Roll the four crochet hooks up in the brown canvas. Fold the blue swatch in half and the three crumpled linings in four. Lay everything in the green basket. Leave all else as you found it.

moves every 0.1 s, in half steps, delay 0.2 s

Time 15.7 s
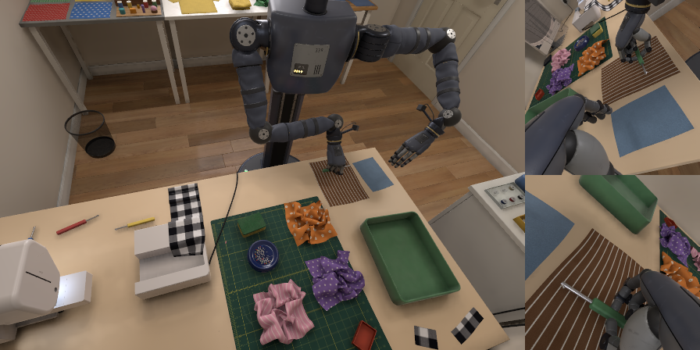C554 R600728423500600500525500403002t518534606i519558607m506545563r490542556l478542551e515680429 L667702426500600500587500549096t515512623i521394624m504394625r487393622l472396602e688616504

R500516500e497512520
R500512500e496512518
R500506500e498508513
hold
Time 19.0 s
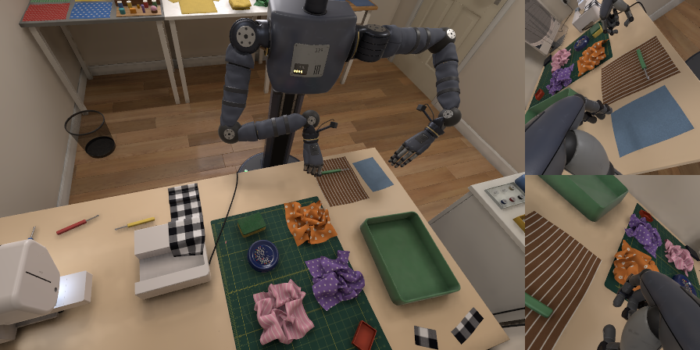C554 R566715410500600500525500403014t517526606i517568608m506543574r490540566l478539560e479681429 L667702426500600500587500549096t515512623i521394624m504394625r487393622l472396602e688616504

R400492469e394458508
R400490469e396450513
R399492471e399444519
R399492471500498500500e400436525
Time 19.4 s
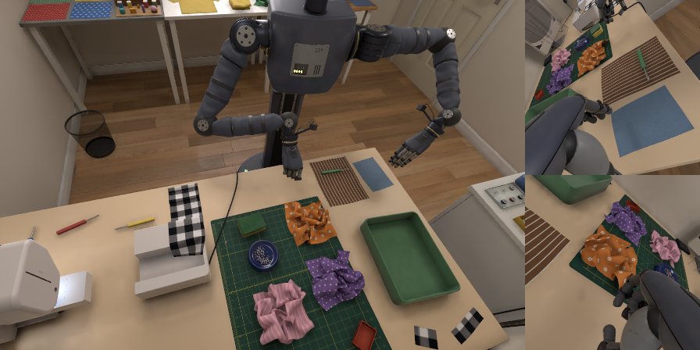C554 R544713403500600500526500403014t517526606i517568608m506543574r490540566l478539560e456672431 L667702426500600500587500549096t515512623i521394624m504394625r487393622l472396602e688616504

R399494471e406430531
R399494471500498500500
R399494471
R399494471
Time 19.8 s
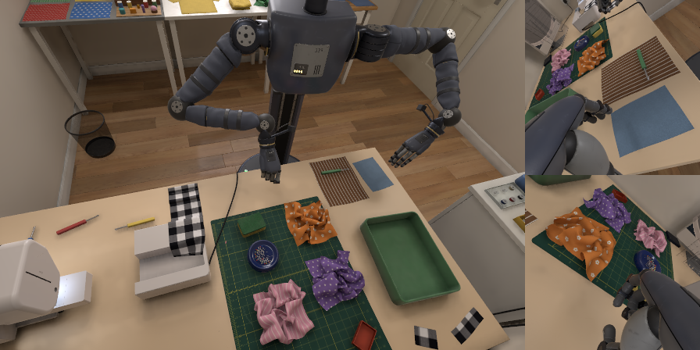C554 R523711397500600500527500404014t517526606i517568608m506543574r490540566l478539560e436657438 L667702426500600500587500549096t515512623i521394624m504394625r487393622l472396602e688616504

R398494469500498500500
R398496469
R398496469
R399496471500498500500
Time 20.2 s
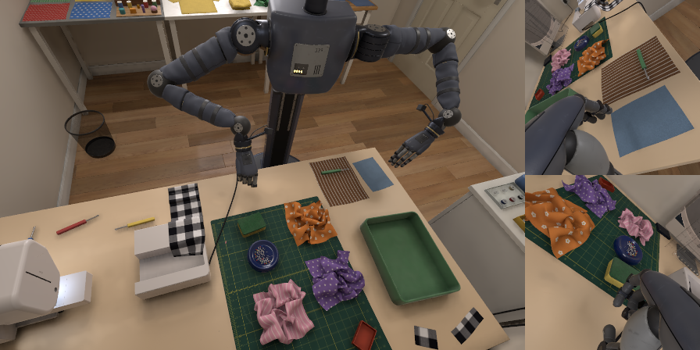C554 R501710391500600500528500404014t517526606i517568608m506543574r490540566l478539560e423640448 L667702426500600500587500550096t515512623i521394624m504394625r487393622l472396602e688616504

R399496471
R398496469
R400498469
R400500469500498500500
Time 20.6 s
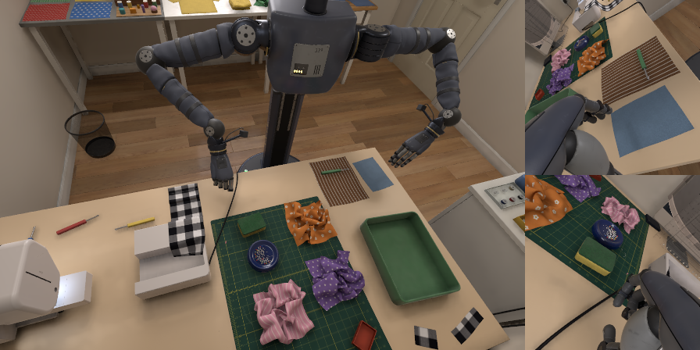C554 R482710386500600500529500404014t517526606i517568608m506543574r490540566l478539560e417629454 L667702426500600500587500549096t515512623i521394624m504394625r487393622l472396602e688616504

R400500469
R399500467498498501500
R400504464
R401506461500498500500
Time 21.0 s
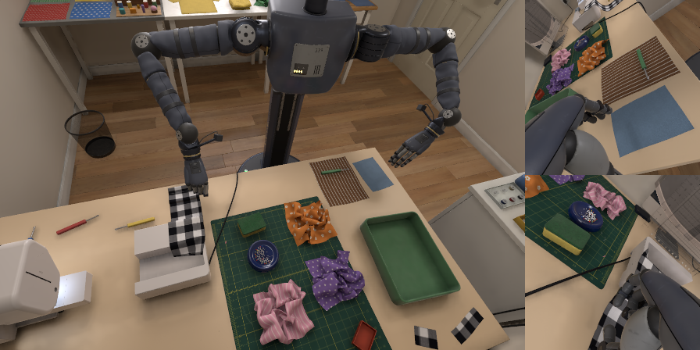C554 R457709378500600500531500405014t517526606i517568608m506543574r490540566l478539560e415620460 L667702426500600500587500549096t515512623i521394624m504394625r487393622l472396602e688616504

R405506460500496500500
R406510459
R406512459501496502500
R405512457
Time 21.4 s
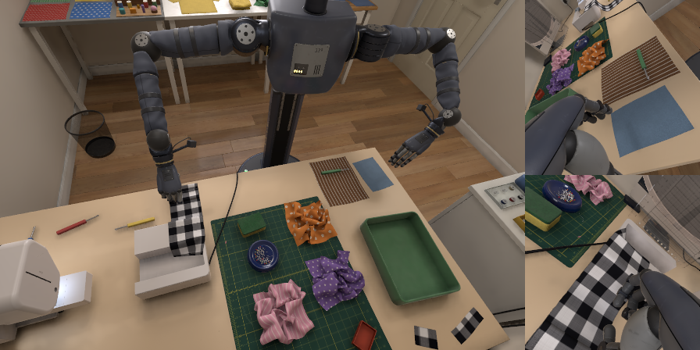C554 R436711370500600500532500405014t517526606i517568608m506543574r490540566l478539560e415621458 L667702426500600500587500549096t515512623i521394624m504394625r487393622l472396602e688616504

R406516454500496500500e516536462
R411522454
R416528451498498501500
R426538457
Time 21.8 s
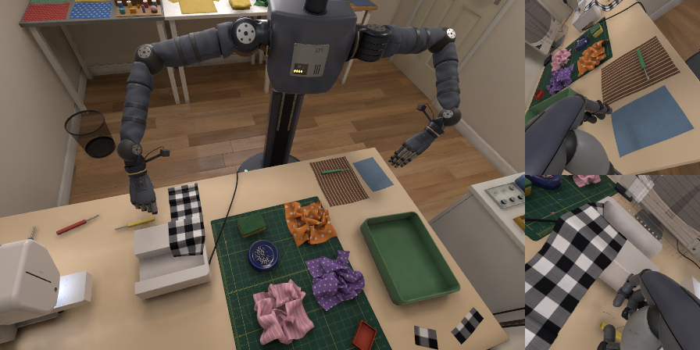C554 R416714360501600500535500406014t517526606i517568608m506543574r490540566l478539560e419630450 L667702426500600500587500549096t515512623i521394624m504394625r487393622l472396602e688616503

R444544466
R462546475
R474538480
R483526489
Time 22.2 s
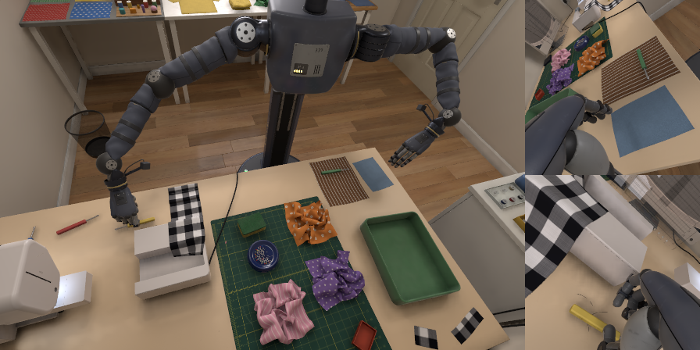C554 R404723352501600500535499406014t517526606i517568608m506543574r490540566l478539560e429643435 L667702426500600500587500549096t515512623i521394624m504394625r487393622l472396602e688616503

R491512496501498502500
R496504500e517502485
R500502500501500502500e494500505
Re493500508
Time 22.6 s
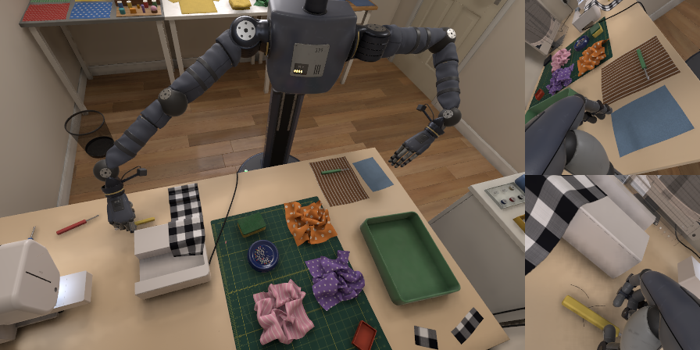C554 R402727351501600500536499407014t517526606i517568608m506543574r490540566l478539560e438646424 L667702425500600500587500550096t515512623i521394624m504394625r487393622l472396602e688616504

hold
hold
R500500500 L502502499
R500510500e500512500 L500512500e500514500
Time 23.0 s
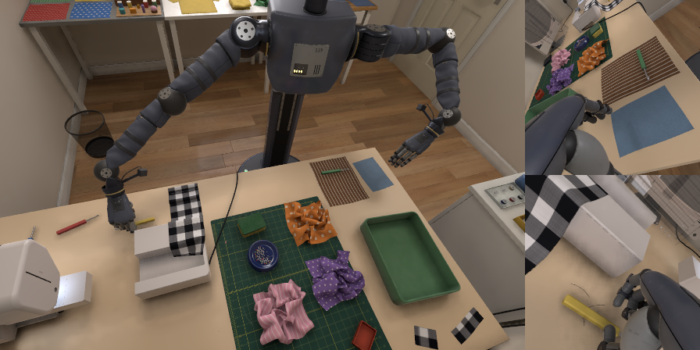C554 R402727351500600500536500407014t517526606i517568608m506543574r490540566l478539560e437646425 L667702426500600500587500550096t515512623i521394624m504394625r487393622l472396602e688616504

R498524501e500526500 L500524500e500528500
R500532500e498530501 L500530500e500532500
R499522498e501522502 L500522500e500524500
Re500508500
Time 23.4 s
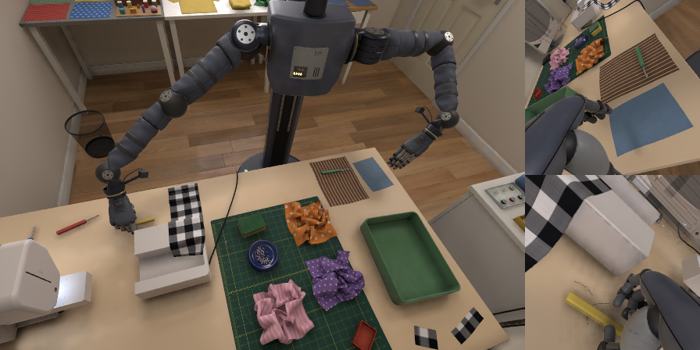C554 R402731351500600500536500407014t517526606i517568608m506543574r490540566l478539560e437651425 L667706426500600500587500549096t515512623i521394624m504394625r487393622l472396602e688621504

hold
hold
hold
hold
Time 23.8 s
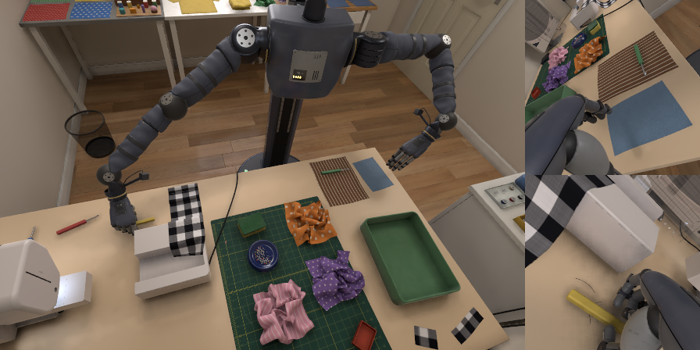C554 R402732351500600500536500407014t517526606i517568608m506543574r490540566l478539560e437652425 L667707426500600500587500549096t515512623i521394624m504394625r487393622l472396602e687622504

R501504502
R503510505
R505514504
R502510504
hold
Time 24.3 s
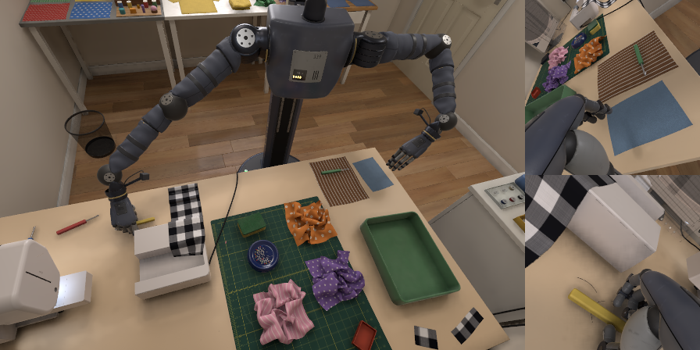C554 R402734351500600500536500407014t517526606i517568607m506543574r490540566l478539560e438652426 L667707426500600500587500549096t515512623i521394624m504394625r487393622l472396602e688622504

R501504502
hold
Ri499501501
R501506502
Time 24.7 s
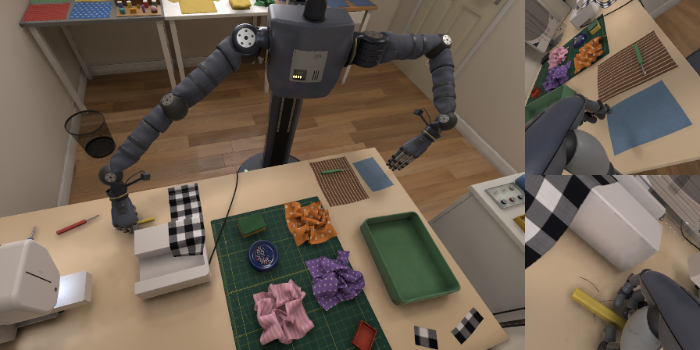C554 R402734351500600500536500407014t517526606i517567607m506543574r490540566l478539560e437652426 L667707426500600500587500549096t515512623i521394624m504394625r487393622l472396602e688622504

Rt500499501
Ri499501502
hold
Ri499502502
